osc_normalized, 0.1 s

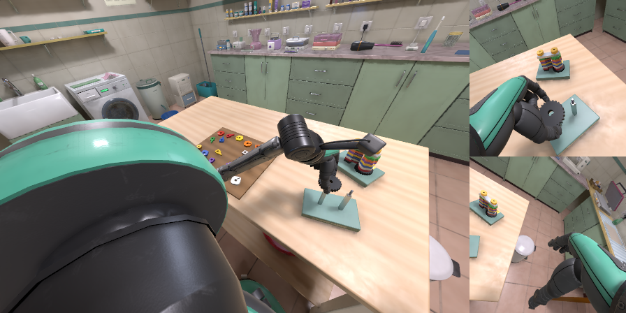R 417 -107 1144, 0 0 -100, 100 0 0, 96, tips 15 -12 123, 21 106 124, 4 106 125, -13 107 122, -28 104 102. L 435 167 940, 11 -32 -94, -95 -32 -1, 34, tips 15 -11 124, 15 -76 125, 6 -45 64, -10 -42 58, -22 -41 52. Base. Head 56 38. Camera 108 71 1292, 35 65 -67, 82 -56 -11

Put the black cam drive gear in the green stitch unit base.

[0.000, 0.000, 0.000, 0.000, 0.000, 0.000, -1.00, 0.000, 0.000, 0.000, 0.000, 0.000, 0.000, 0.000, 0.000, 0.000, 0.000, 0.000, 0.000, 0.000, 0.000, 0.000, 0.003, 0.003, -0.035, 0.000, 0.000, 0.000, 0.60, 0.000, 0.000, 0.000, 0.000, 0.000, 0.000, 0.000, 0.000, 0.000, 0.000, 0.000, 0.000, 0.000, 0.000, 0.000, 0.000, 0.000, 0.000, 0.000, 0.000]
